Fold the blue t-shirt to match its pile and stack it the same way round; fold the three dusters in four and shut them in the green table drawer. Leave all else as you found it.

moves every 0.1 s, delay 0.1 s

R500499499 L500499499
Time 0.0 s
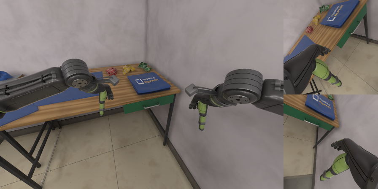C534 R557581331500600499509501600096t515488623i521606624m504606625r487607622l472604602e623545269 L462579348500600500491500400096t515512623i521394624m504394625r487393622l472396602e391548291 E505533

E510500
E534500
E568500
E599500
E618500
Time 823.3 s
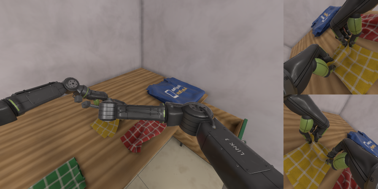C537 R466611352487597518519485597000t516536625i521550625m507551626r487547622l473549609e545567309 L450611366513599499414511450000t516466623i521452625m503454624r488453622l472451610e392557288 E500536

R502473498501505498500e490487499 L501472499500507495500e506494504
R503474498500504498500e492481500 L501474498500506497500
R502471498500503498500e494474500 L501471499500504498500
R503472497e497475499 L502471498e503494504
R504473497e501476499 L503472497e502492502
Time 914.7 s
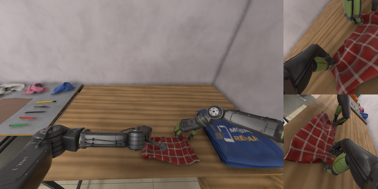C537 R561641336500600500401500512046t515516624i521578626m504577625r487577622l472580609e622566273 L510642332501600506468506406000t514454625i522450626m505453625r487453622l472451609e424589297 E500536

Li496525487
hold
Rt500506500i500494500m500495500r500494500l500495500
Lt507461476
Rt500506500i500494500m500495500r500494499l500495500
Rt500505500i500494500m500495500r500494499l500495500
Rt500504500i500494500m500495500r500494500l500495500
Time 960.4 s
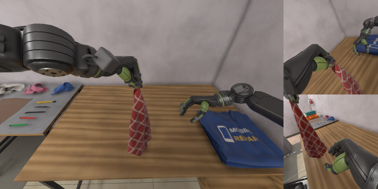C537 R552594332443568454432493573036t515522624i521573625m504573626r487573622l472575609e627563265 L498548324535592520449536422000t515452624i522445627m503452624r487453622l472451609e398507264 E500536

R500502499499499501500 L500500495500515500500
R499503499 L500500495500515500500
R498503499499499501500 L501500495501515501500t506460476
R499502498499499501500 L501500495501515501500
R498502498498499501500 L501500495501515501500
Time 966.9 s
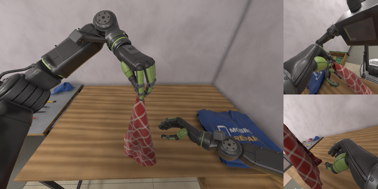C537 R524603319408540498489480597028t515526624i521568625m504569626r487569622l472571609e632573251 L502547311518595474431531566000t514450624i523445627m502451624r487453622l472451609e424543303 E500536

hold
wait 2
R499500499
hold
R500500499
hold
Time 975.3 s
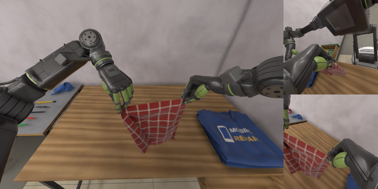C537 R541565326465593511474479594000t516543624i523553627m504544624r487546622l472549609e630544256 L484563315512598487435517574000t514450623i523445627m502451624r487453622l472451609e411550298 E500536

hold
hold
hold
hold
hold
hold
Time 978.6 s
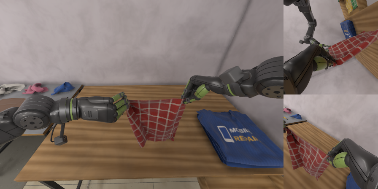C537 R542565327465593511475479594000t516543624i523553627m504544624r487546622l472549609e630544257 L486564321550524583414500552000t515448623i523443628m502451624r487453622l472451609e376568262 E500536

L502503498518501503500
L502502498518501505500
L502502498518501506500
L502502498518501506500
L502502498518502506500
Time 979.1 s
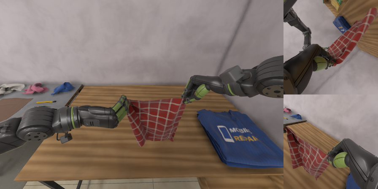C537 R542565327465593511475479594000t516543624i523553627m504544624r487546622l472549609e630544257 L486564321551499586416476549000t515448623i523443627m502451624r487453622l472451609e375569258 E500536

L502502498517502506500
L502502498517501506500
L503502498518501507500
L503502498518501507500
L503502498517502506500
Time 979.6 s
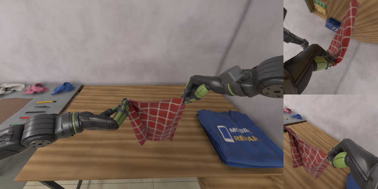C537 R542565327465593511475479594000t516543624i523553627m504544624r487546622l472549609e630544257 L486564321554477581422452539000t515448623i523443627m502451624r487453622l472451609e374570257 E500536

L502502498517502506500
L502502499517502507500
L502502499517501507500
L503501499518501507500
L503501498518502507500
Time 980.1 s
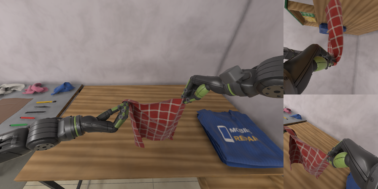C537 R542565327465593511475479594000t516543624i523553627m504544624r487546622l472549609e630544257 L486565321560460569429433523000t515448623i523443627m502451624r487453622l472451609e374570256 E500536

L502501499517502507500
L502501499517502507500
L503501499517502507500
L503500499517501507500
L503500499517501508500
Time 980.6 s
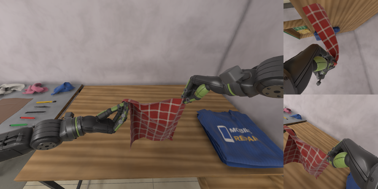C537 R542565327465593511475479594000t516543624i523553627m504544624r487546622l472549609e630544257 L486565321568449552439421502000t515448623i523443627m502451624r487453622l472451609e373565256 E500536

L503501499516502507500
L503501498510501505500
L503500498504500502500
L503501497
hold
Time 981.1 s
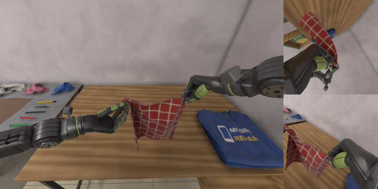C537 R542565327465593511475479594000t516543624i523553627m504544624r487546622l472549609e630544257 L486565321574446541446417488000t515448623i523443627m502451624r487453622l472451609e373560257 E500536

hold
hold
L504500498
hold
hold
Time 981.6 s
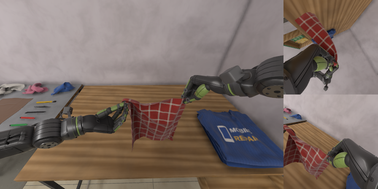C537 R542565327465593511475479594000t516543624i523553627m504544624r487546622l472549609e630544257 L486565321574446541446417488000t515448623i523443627m502451624r487453622l472451609e373560257 E500536

hold
hold
hold
hold
hold
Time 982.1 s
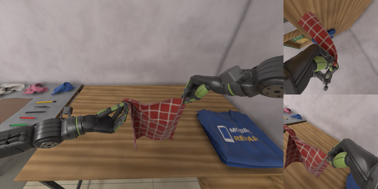C537 R542565327465593511475479594000t516543624i523553627m504544624r487546622l472549609e630544257 L486565321574446541446417488000t515448623i523443627m502451624r487453622l472451609e373560257 E500536

hold
Le503502507
L503500498
Le503501507
hold
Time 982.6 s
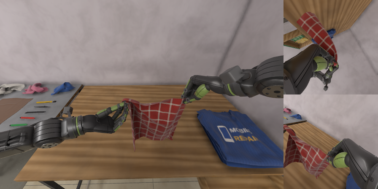C537 R542565327465593511475479594000t516543624i523553627m504544624r487546622l472549609e630544257 L486565321574446541446417488000t515448623i523443627m502451624r487453622l472451609e373561257 E500536

Le503501507
Re497498507 L502500498e503503507
Le503502506
hold
hold
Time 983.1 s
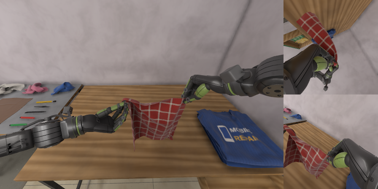C537 R542564327465593511475479594000t516543624i523553627m504544624r487546622l472549609e630544257 L486564321573446541446417488000t515448623i523443627m502451624r487453622l472451609e373562256 E500536

hold
hold
hold
Le503500507
Le503500507
Le502500506
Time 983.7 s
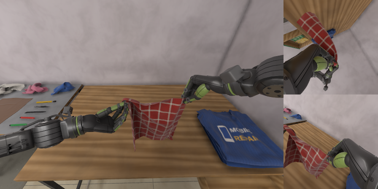C537 R542564327465593511475479595000t516543624i523553627m504544624r487546622l472549609e630543257 L486564321573446541446417488000t515448623i523443627m502451624r487453622l472451609e373561256 E500536

Le502500506
L502501499502500501500e503501507
L502501499508501504500e503500507
L501501500514501507500e503502506
L500501500516502508500e503503506
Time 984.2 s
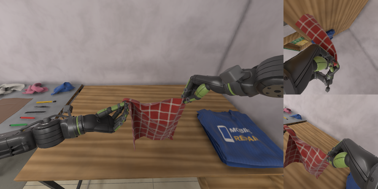C537 R542564327465593511475479594000t516543624i523553627m504544624r487546622l472549609e630543257 L487565321576446536449416482000t515448623i523443627m502451624r487453622l472451609e374562257 E500536

L500500500517502508500e502505505
L500499500517502509500e504516504
L501500500517501509500
L500501501519501511500
L500499501519501511500
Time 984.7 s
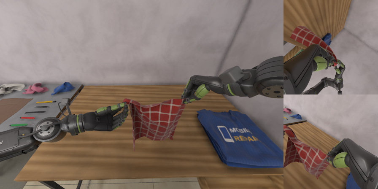C537 R542565327465593511475479594000t516543624i523553627m504544624r487546622l472549609e630544257 L486565321584449518460418459000t515448623i523443627m502451624r487453622l472451609e374565256 E500536

L501499500518502509500
L502498500517502509500
L502499500516502509500
L502498500516502509500
L501499499516502509500
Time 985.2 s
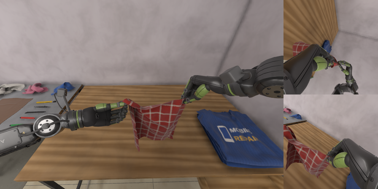C537 R542565327465593511475479594000t516543624i523553627m504544624r487546622l472549609e630544257 L486565322592461501471430435000t515448623i523443628m502451624r487453622l472451609e374567257 E500536

L501498499517501509500
L501498499517501509500
L502498499516502510500
L502498499516502510500
L502498499516501509500
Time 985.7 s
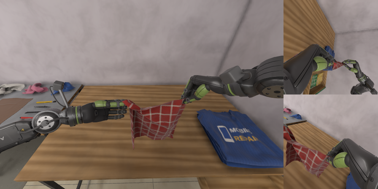C537 R542565326465593511475479594000t516543624i523553627m504544624r487546622l472549609e630544257 L486565322597480489479448417000t515448623i523443628m502451624r487453622l472451609e374567257 E500536

L502498499516501509500
L502498499516502510500
L502497499516502510500
L502497498516502510500
L503498498516502510500
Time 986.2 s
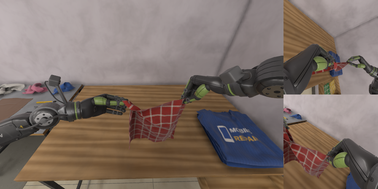C537 R542565326465593511475479594000t516543624i523553627m504544624r487546622l472549609e630544256 L486564322598501483484472406000t515448623i523443628m502451624r487453622l472451609e374566258 E500536

L503498498515502510500
L502498498515502510500
L502497498516502511500
L503498498515502511500
L503498498515502511500
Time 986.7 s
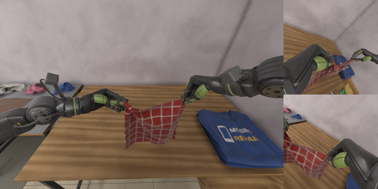C537 R542565326465593511475479594000t516543624i523553627m504544624r487546622l472549609e630544256 L486564322595525483483496401000t515448623i523443628m502451624r487453622l472451609e375565259 E500536

L503498498515502511500
L502497498515502512500
L502498497514501512500
L503498497514501512500
L503498497513502513500
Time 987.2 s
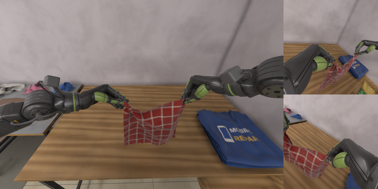C537 R542565326465593511475479594000t516543624i523553627m504544624r487546622l472549609e630544256 L486564322587548490479519404000t515448623i523443628m502451624r487453622l472451609e375563261 E500536

L503498497511502514500
L504498497508500515500
L504498497505497516500
L504498498504495517500
L504498498503493517500
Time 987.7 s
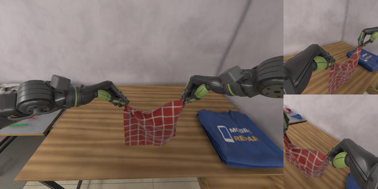C537 R542565326465593511475479594000t516543624i523553627m504544624r487546622l472549609e630544256 L487564321570571500473527408000t515448623i523443628m502451624r487453622l472451609e378559266 E500536

L504498497502493517500e516482524
L503498497502493517500
L503498498503494518500
L504498498503495518500
L504499498502495518500
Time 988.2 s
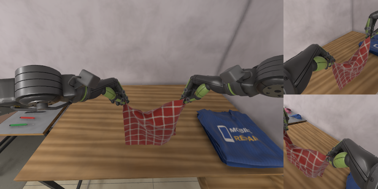C537 R542564326465593511475479594000t516543624i523553627m504544624r487546622l472549609e630543257 L487564321543589511476523406000t515448623i523442628m502451624r487453622l472451609e385549277 E500536

L504499498502495516500
L503499498501497510500
hold
L500500498500500501500
hold
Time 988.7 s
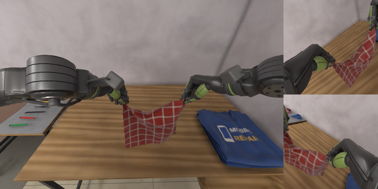C537 R542564326465593511475479594000t516543624i523553627m504544624r487546622l472549609e630543257 L487564321525596515477521405000t515448623i523442628m502451624r487453622l472451609e393541284 E500536

hold
hold
hold
hold
hold
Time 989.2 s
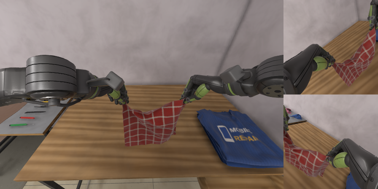C537 R542564326465593511475479594000t516543624i523553627m504544624r487546622l472549609e630543257 L487563321525596515477521405000t515448623i523442628m502451624r487453622l472451609e393540284 E500536

hold
hold
hold
hold
hold
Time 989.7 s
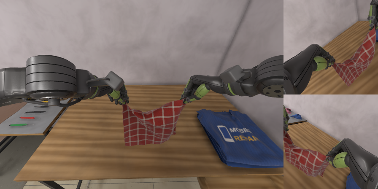C537 R542564326465593511475479594000t516543624i523553627m504544624r487546622l472549609e630543257 L487563321525596515477521405000t515448623i523442628m502451624r487453622l472451609e393541284 E500536

hold
hold
hold
hold
hold
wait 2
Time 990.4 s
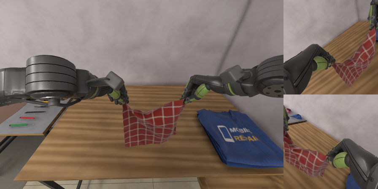C537 R542564326465593511475479594000t516543624i523553627m504544624r487546622l472549609e630543257 L487563321525596515477521405000t515448623i523442628m502451624r487453622l472451609e393541284 E500536

hold
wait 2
R500499499e497501507 Le502504502
Re496504508 L501499499e502506502
Re496507508 Le503509502
Re496509508 Le504510502
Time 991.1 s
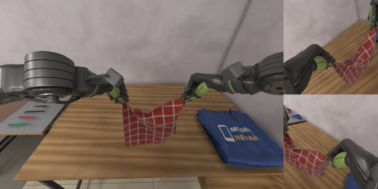C537 R541562327465593511475479594000t516543624i523553627m504544624r487546622l472549609e630542257 L487561322525596515477521405000t515448623i523442628m502451624r487453622l472451609e394539284 E500536

Re495510508 Le504512502
R501499498e495511508 Le504512502
Re495512509 Le505513502
Re494512509 Le505513502
Re494512509 Le506515503
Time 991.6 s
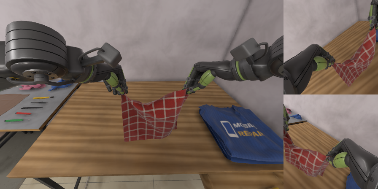C537 R541553327465593511475479594000t516543624i523553627m504544624r487546622l472549609e629538258 L487552322525596515477521405000t515448623i523442628m502451624r487453622l472451609e395534284 E500536

R501500498e494512508 Le506514503
Re494512508 Le505514502
Re493512509 Le506514502
Re493511509 Le506514503
R501500499500499500500e494509508 Le505512503
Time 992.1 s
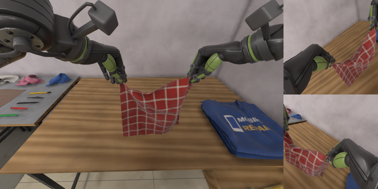C537 R541542327465593511475479595000t516543624i523553627m504544624r487546622l472549609e626534260 L487541322525596515477521405000t515448623i523442628m502451624r487453622l472451609e397529284 E500536

Re495508507 Le504510502
Re495506507 L501501498e504509502
R500501498 Le503508503
hold
hold
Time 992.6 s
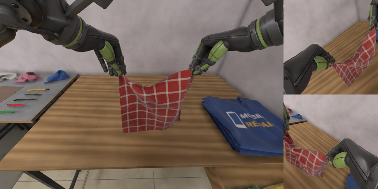C537 R541536327465593511474479594000t516543624i523553627m504544624r487546622l472549609e625532261 L487535322525596515477521405000t515448623i523442628m502451624r487453622l472451609e399526283 E500536

hold
L501501499
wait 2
R500502496499500499500 L499502496499500500500
R499503493 L496503494498501500500
R498503489498499498500 L493503491497501500500
R497504487496498497500 L491504490496502500500
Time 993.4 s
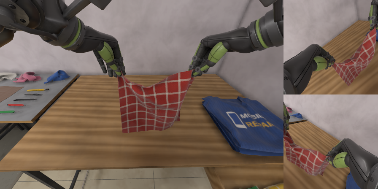C537 R541537326466594510474481595000t516543624i523553627m504544624r487546622l472549609e625532261 L486536321525596514476520405000t515448623i523442628m502451624r487453622l472451609e398527283 E500536

R497505486496498497500 L491505489495502501500
R497505485496498497500 L491505489495502501500
R497505485496498497500t505538477 L491504489495502501500
R496505485496497497500 L490505489495502500500
R497505486496497497500 L490505489495502500500
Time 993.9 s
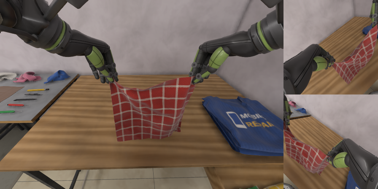C537 R539539319471596502470489595000t516544624i523553627m504544624r487546622l472549609e624530262 L481538316525597505473511404000t515448623i523442628m502451624r487453622l472451609e393530280 E500536

R497504486496498497500 L491505489495502501500
R498504488497499497500 L493504491496502501500
R499503491498499498500 L496503493
R500502495 L498501496499501500500
L500500498
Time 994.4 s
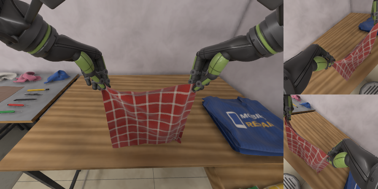C537 R538541312476597495466496594000t516544624i523553627m504544624r487546622l472549609e623529262 L476540311524597497470504405000t515448623i523442628m502451624r487453622l472451609e390532277 E500536

hold
hold
hold
hold
hold
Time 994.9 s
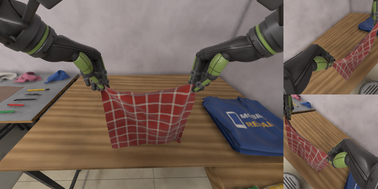C537 R538541312476597495466496594000t516544624i523554627m504544624r487546622l472549609e623529263 L475540311525597496470504405000t515448623i523442628m502451624r487453622l472451609e389533277 E500536

R502501499
hold
hold
hold
hold
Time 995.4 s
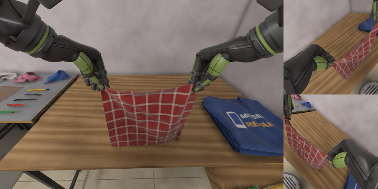C537 R538541312476597495466496594000t516544624i523554627m504544624r487546622l472549609e623529262 L475540311525597496470504405000t515448623i523442628m502451624r487453622l472451609e389533277 E500536

hold
hold
hold
hold
hold
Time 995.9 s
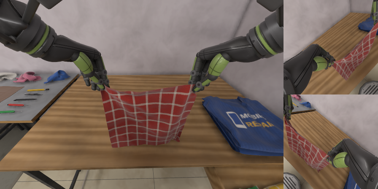C537 R538541312476597495466496594000t516544624i523554627m504544624r487546622l472549609e623529262 L475540311525597496470504405000t515448623i523442628m502451624r487453622l472451609e389533277 E500536

hold
hold
hold
hold
hold
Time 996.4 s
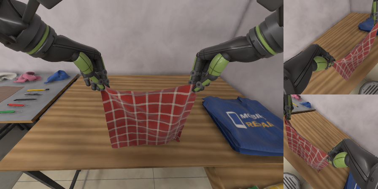C537 R538541312476597495466496594000t516544624i523554627m504544624r487546622l472549609e623529262 L475540311525597496470504405000t515448623i523442628m502451624r487453622l472451609e389533277 E500536

hold
hold
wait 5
R501499499501502499500 L501499499500499501500
R501498500501505497500 L501499500501497502500
R501498500502509496500 L501498500502496503500
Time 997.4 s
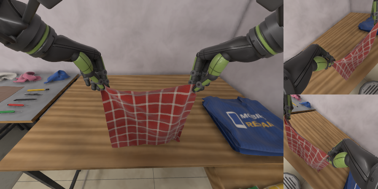C537 R538541312477597496467496594000t516544624i523554627m504544624r487546622l472549609e623529263 L475540311524597496470504405000t515448623i523442628m502451624r487453622l472451609e390532277 E500536

R500498501503511495500 L501497501503495504500
R500497501503512494500 L501497501503495505500
R501497501502512494500e486483506 L501497501503495505500
R501497501503512494500 L501497501503494504500
R501497501503512494500 L501497501503494504500
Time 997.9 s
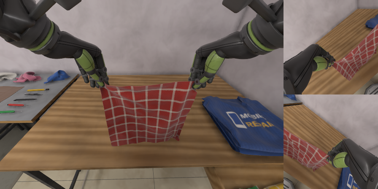C537 R538540314486599503485495599000t516544624i523554627m504544624r487546622l472549609e619521264 L475539312517598503478507403000t515448623i523442628m502451624r487453622l472451609e393528278 E500536

R500498501503512494500 L501497502502495505500
R500498502503512494500 L501497502502495504500
R501498501502510495500 L501498501502496503500
R501498500501507496500 L501499500502497503500
L501499499
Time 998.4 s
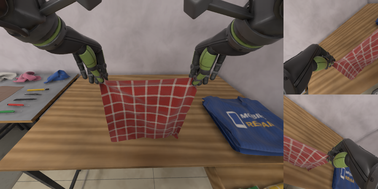C537 R539538316499599510506490599000t517544624i523554627m504544624r487546622l472549609e612513266 L475537314510599508487510401000t515448623i523442628m502451624r487453622l472451609e396524279 E500536

hold
hold
hold
hold
hold
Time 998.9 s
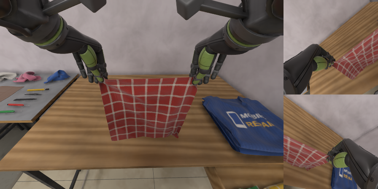C537 R539538316501599510508490599000t517544624i523554627m504544624r487546622l472549609e610511266 L475537315508599510488511401000t515448623i523442628m502451624r487453622l472451609e397523279 E500536

hold
hold
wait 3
R501506496500501500500 L501506495
R501513493499501500500 L502513493498499500500
R501519494497500500500 L502519494497499500500
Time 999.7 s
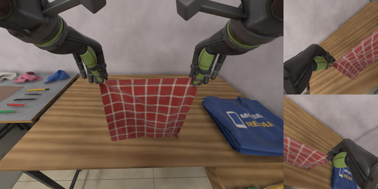C537 R539539316501599510508490599000t517544624i523554627m504544624r487546622l472549609e610512266 L474538314508599510488510401000t515448623i523442628m502451624r487453622l472451609e397523279 E500536

R501522498496500501500 L502522498496500501500
R501522508495500501500 L501522508495500501500
R501521517494500501500 L500520517494500501500e501513509
R500519522494500501500 L500519522494500501500e502512509
R500517522495500500500 L500518522495500501500
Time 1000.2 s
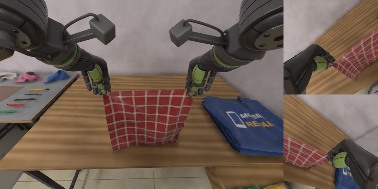C537 R539550318500600502509498600000t517544624i523554627m504544624r487546622l472549609e611516270 L475549316508600501489502401000t515448623i523442628m502451624r487453622l472451609e396528282 E500536

R501516522496500500500e493507515 L501517521496500501500
R501515522497500501500 L501515522497500501500
R501515522497500501500 L501515522497500500500
R501515522496500500500 L500515522496500500500
R501515523496500500500 L500515522496500501500
